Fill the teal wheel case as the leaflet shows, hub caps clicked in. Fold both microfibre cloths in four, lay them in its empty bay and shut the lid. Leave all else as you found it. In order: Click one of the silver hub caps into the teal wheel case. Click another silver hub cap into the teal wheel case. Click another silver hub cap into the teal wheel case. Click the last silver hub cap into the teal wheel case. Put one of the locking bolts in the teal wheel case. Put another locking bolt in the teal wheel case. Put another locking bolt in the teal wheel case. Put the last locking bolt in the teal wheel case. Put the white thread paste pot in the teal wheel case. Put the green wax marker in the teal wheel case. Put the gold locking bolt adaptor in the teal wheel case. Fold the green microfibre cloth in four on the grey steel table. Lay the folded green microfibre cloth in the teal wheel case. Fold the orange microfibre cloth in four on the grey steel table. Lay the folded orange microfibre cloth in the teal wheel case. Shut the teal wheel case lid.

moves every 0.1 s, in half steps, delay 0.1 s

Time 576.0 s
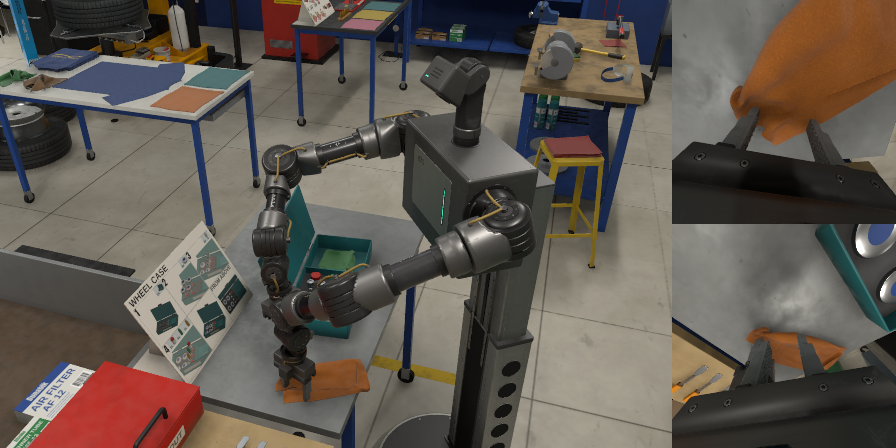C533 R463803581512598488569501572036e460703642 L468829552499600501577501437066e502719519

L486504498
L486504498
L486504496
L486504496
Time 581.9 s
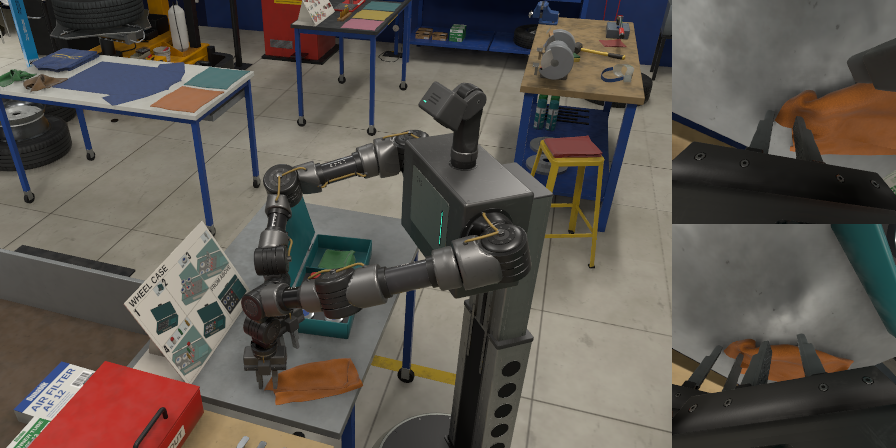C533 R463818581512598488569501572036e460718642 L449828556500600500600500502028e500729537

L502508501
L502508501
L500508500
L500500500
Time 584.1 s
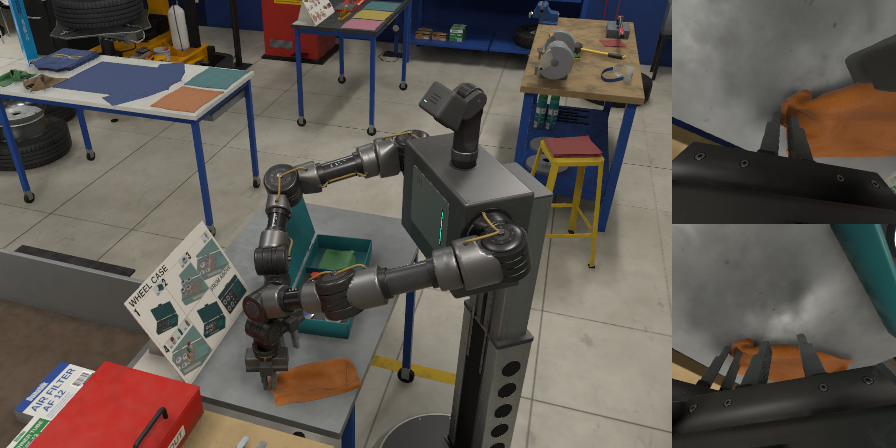C533 R463818581512598488569501572036e460718642 L450829557500600500600500502012e500730536

L507506499
L504506500500500500497
L506506500
L504506500
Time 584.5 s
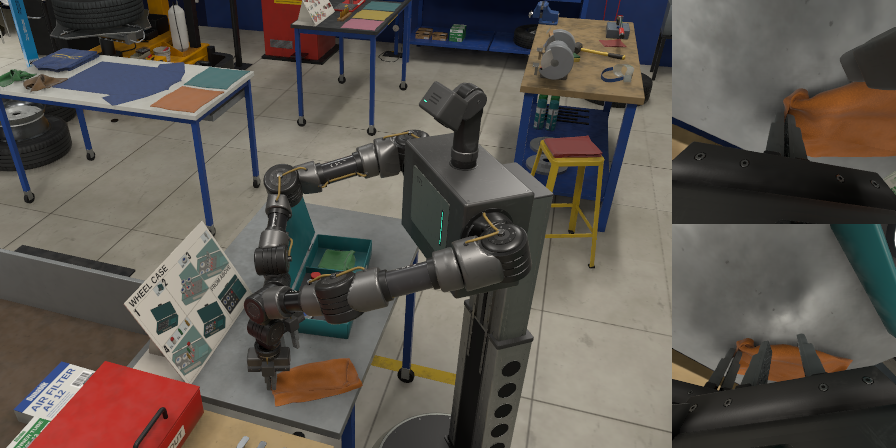C533 R463818581512598488569501572036e460718642 L451829557500600500600500502002e500730534

L506506500
L506506500
hold
L503504497
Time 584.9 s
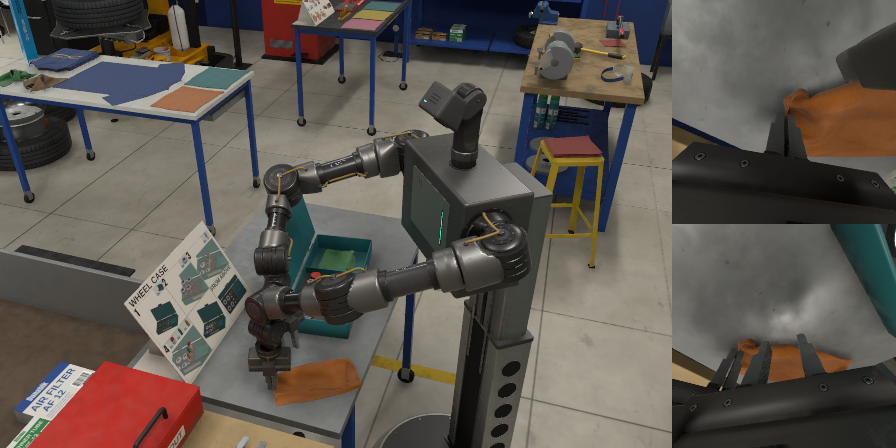C533 R463818581512598488569501572036e460718642 L452829557500600500600500502002e500730532

L503506499
hold
hold
hold
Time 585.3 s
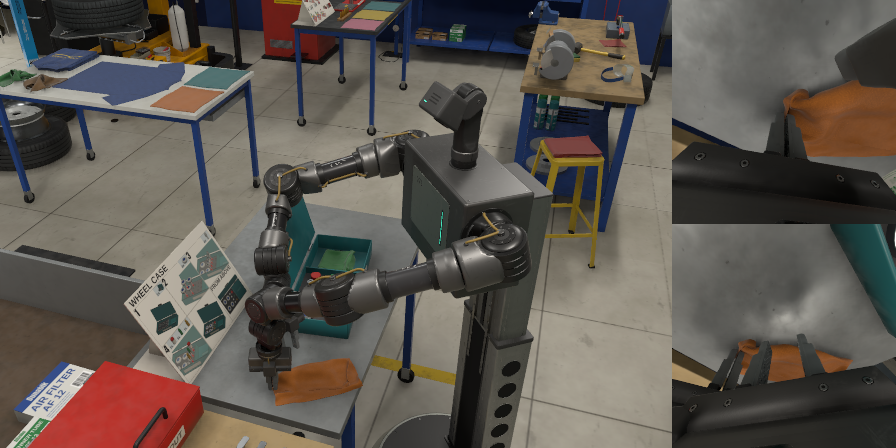C533 R463818581512598488569501572036e460718642 L452829557500600500600500502002e500730532

L502504501
hold
L500502500
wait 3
L502500501
hold
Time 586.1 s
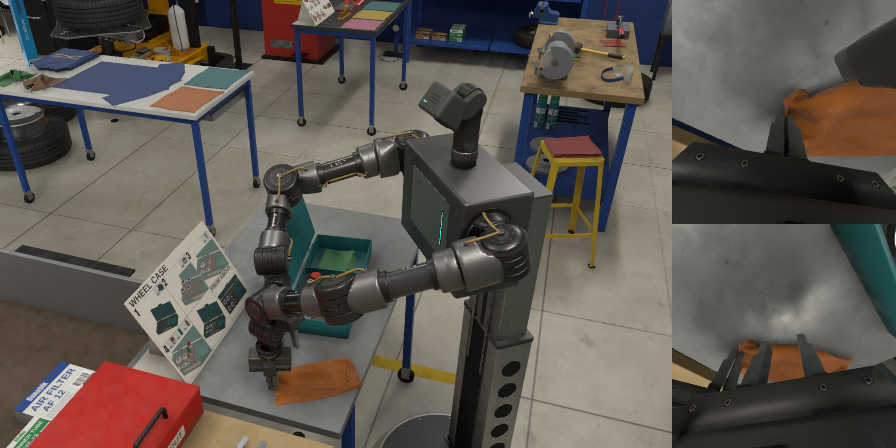C533 R463818581512598488569501572036e460718642 L452829557500600500600500502002e500730532

L500498500
L501490498
L502482496
L502476494
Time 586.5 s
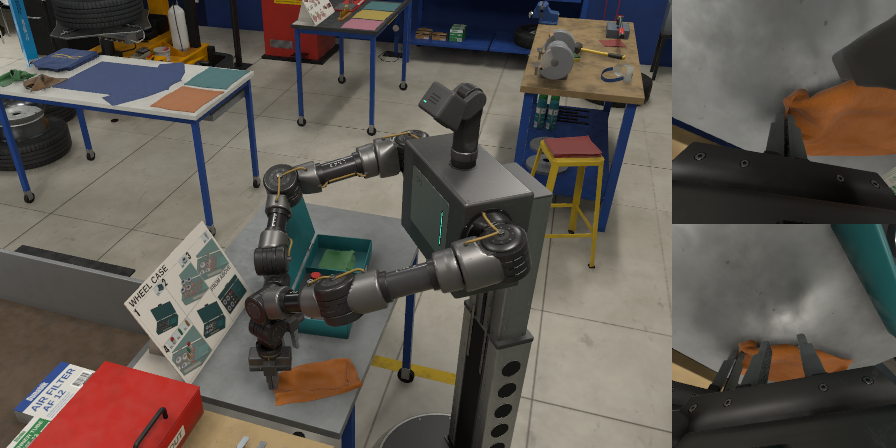C533 R463818581512598488569501572036e460718642 L453828557500600500600500502002e499729531

L504474491
L507472488
L507472488
L504482491
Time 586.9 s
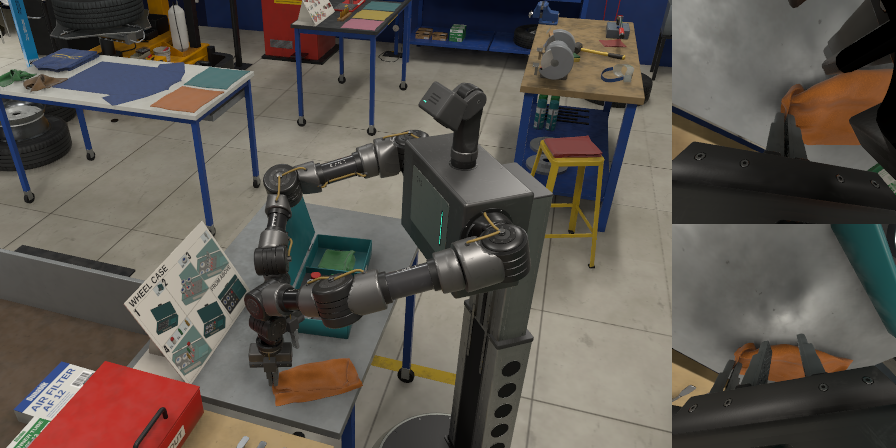C533 R463818581512598488569501572036e460718642 L453823555500600500600500502002e499726525

hold
hold
hold
R507498503500506500500 L502492501
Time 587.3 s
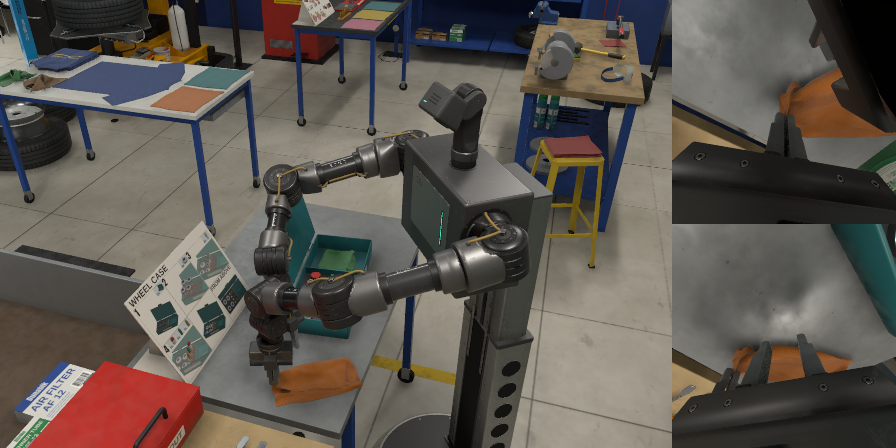C533 R463818581512598488569501572036e460718642 L454820554500600500600500502002e499724523

R516498504500512500500 L503482503500498500500
R524496506500520500500 L503470508500494500500
R529496508500524500500 L506464511500494500500
R531496509501526498500 L505462513500494500500
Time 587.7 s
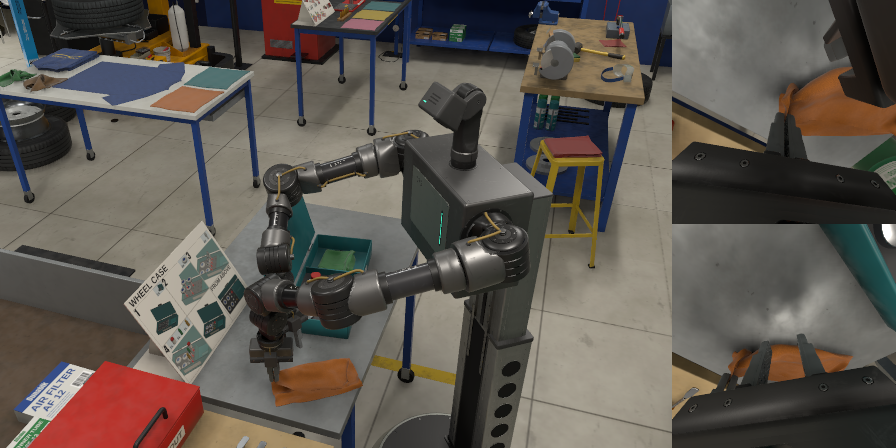C533 R466818581511598487575501566036e460719644 L454817555500600500600500503002e498722522

R528496510501524498500 L505464513500494500500
R524496506500522500500 L503464512500492500500
R519496506500520500500 L505464513501490498500e492470503
R517498505500518500500 L505466515501490498500e494464504
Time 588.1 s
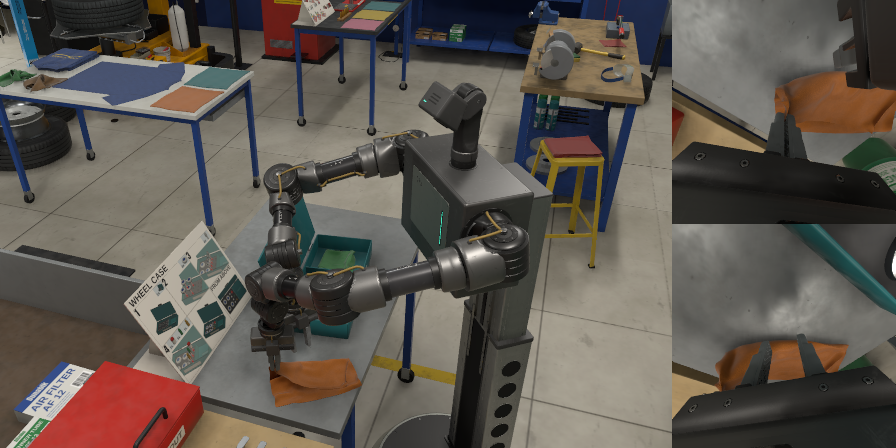C533 R471817583509598485584500554036e460721648 L455810557500600500600500507002e497718520

R516498504500514500500 L504468517500492500500e492462508
R512500503500510500500 L505476513500494500500e493472506
R508498501500508500500 L503482508500496500500e497480503
Le497490503
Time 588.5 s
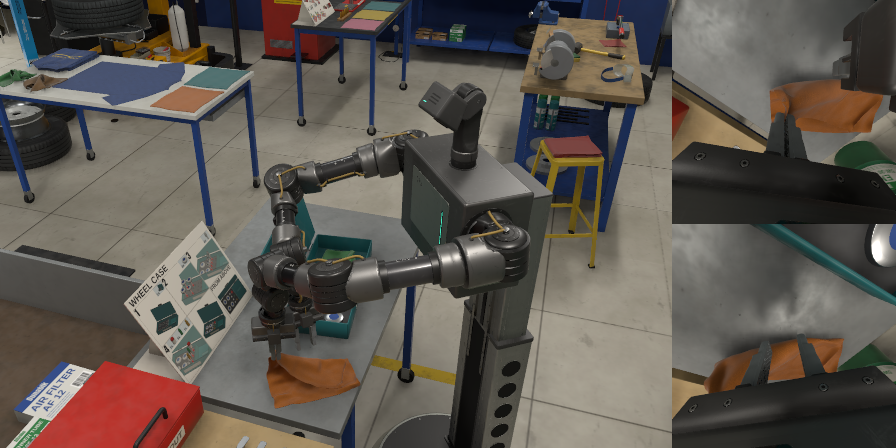C533 R475816584507598484590500543036e460722649 L456803560500600500599500514002e496711521

L500498500500498500500
hold
hold
hold
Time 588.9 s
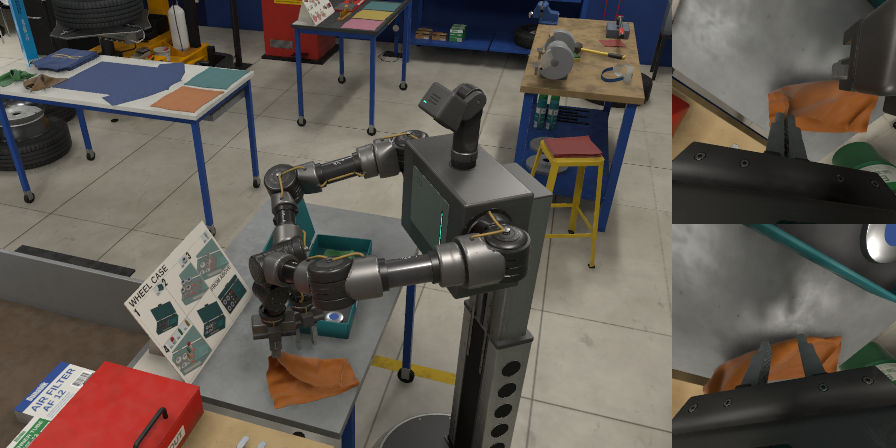C533 R475816584507599484591500541036e460722650 L456802561500600500599500516002e496710521

L502502494500498500500
L504506486500494500500e499498491
L505512478500490500500e503492484
L505514474500486500500
L505516472500486500500
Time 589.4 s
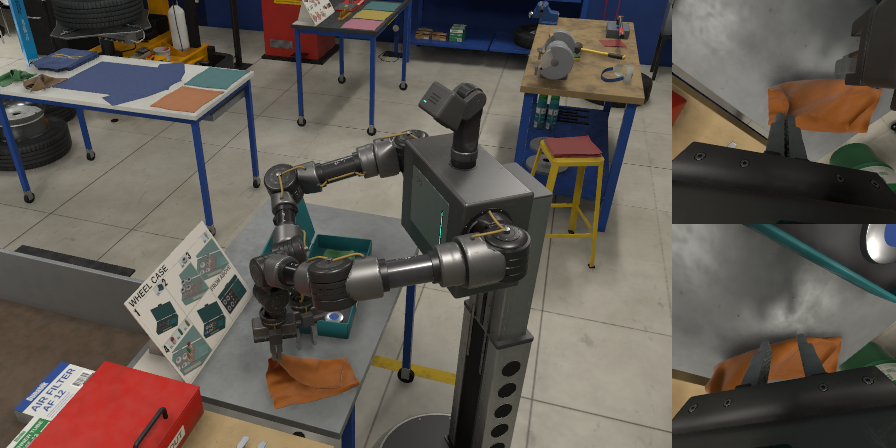C533 R475816584507599484591500541036e460722649 L457803558500600500598500519002e496709520

L506516470501486498500
L505518472501488498500
L505520474500488500500
L506522476500490500500
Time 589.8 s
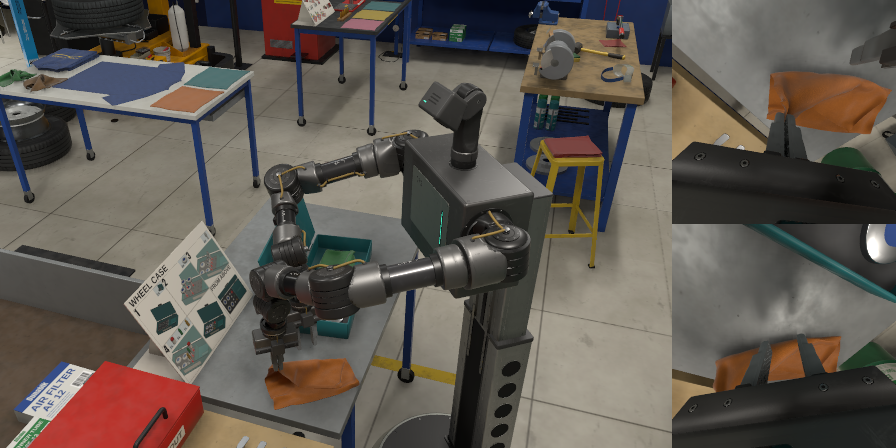C533 R475816584507599484591500541036e460722649 L458807552501600500596499529002e497712515

L506522476500490500500
L503524477500490500500
L505526478500490500500
L505526478499492502500
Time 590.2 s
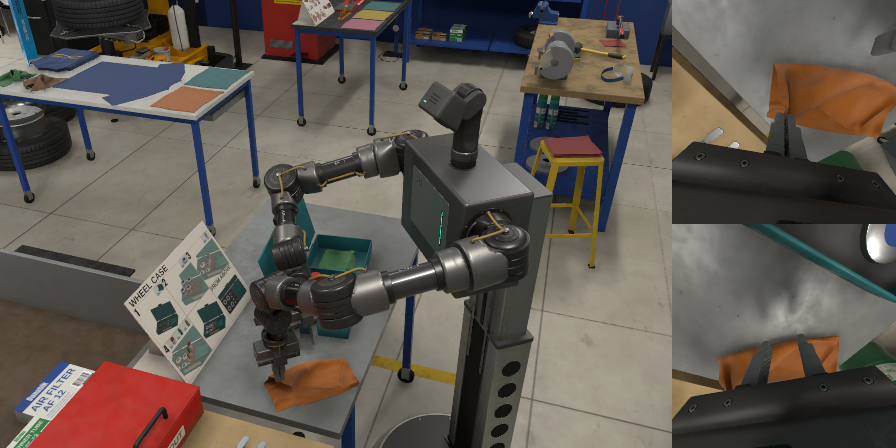C533 R475816584507599484591500541036e460722649 L459811548501600500594499535002e499715511

L504526480499494502500
L504526484500496500500
L505524489500496500500
L504520491500496500500
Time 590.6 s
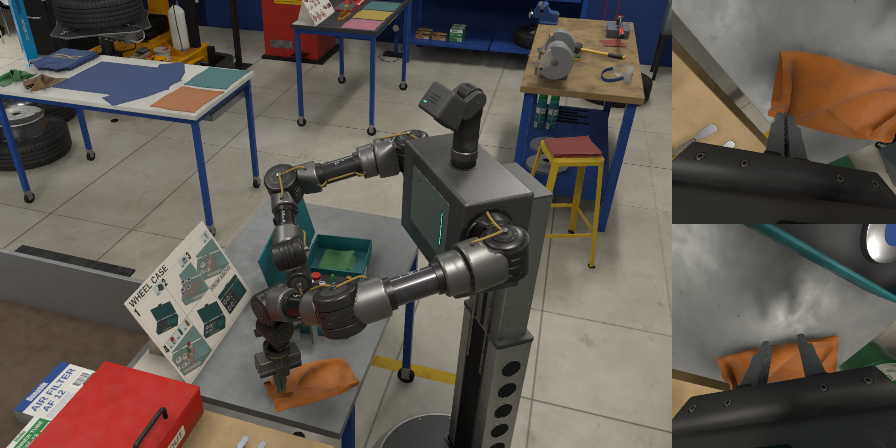C533 R475816584507599484591500541036e460722649 L459817543500600500591500540002e500719509

L503514493
L500506496
hold
L500500500
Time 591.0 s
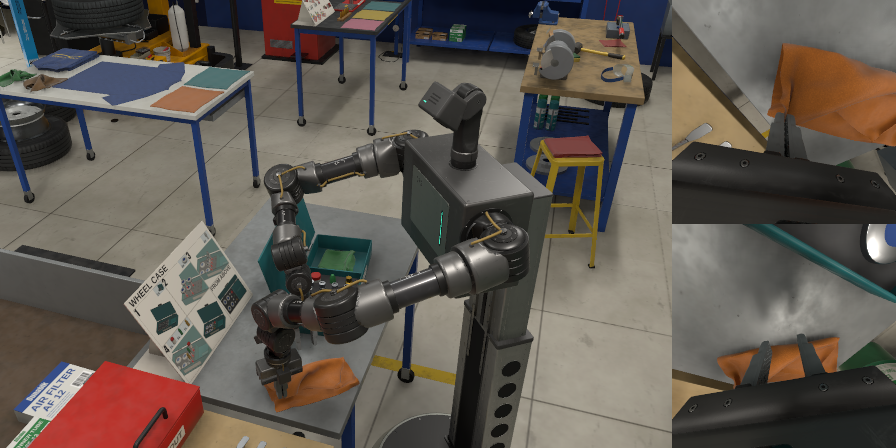C533 R475816584507599484591500541036e460722649 L460820542500600500591500542002e501721508

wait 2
R492500492500502500500 L501502498502500501500
R483500484 L502504496504500502500
R471498475500504500500 L500506494506502502500
R465498470501504498497 L500506494507502503500
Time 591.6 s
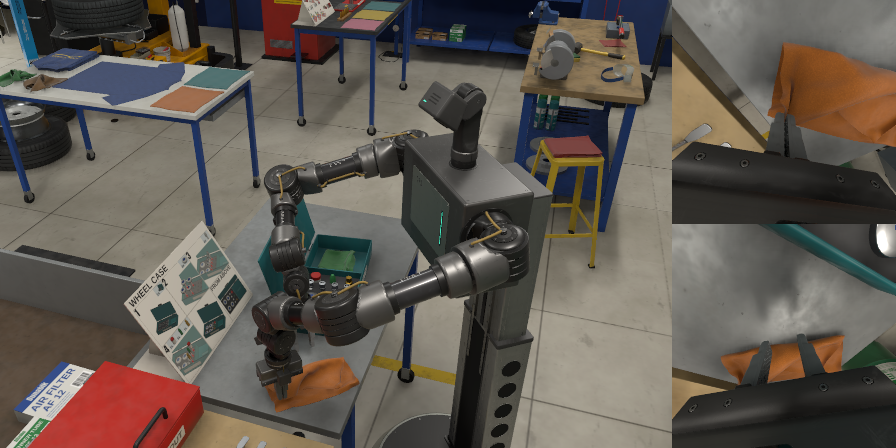C533 R473816582507598484592500540036e460722648 L460821541500600502591500542002e501721507

R460498466501506498500 L501508492507502503500
R461500464 L501510492507502505500
R463502465499504502500 L502510494507504505500
R464502463499504502500 L502508496507504503500
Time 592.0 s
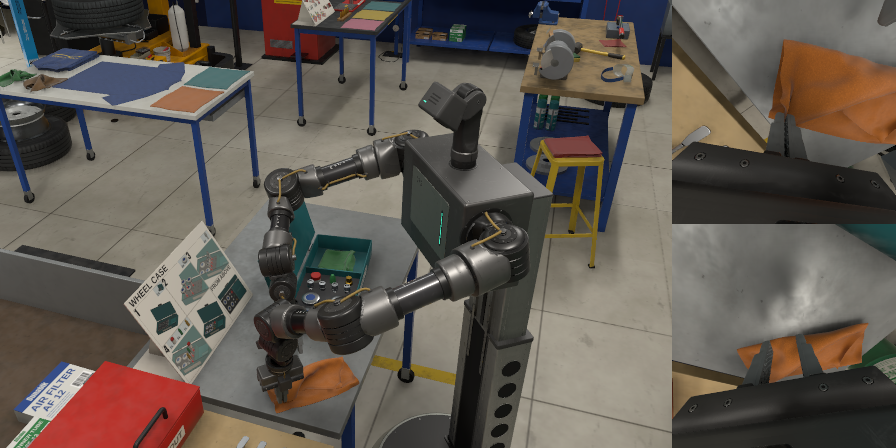C533 R466816576507598484593499537033e461722642 L460823540497600506592500540002e503723502

R466504462 L501508498506502502500
R464506461 L501508498506502502500
R466508462e513498453 L503508499507502503500
R469508461e515500448 L502508501507502503500
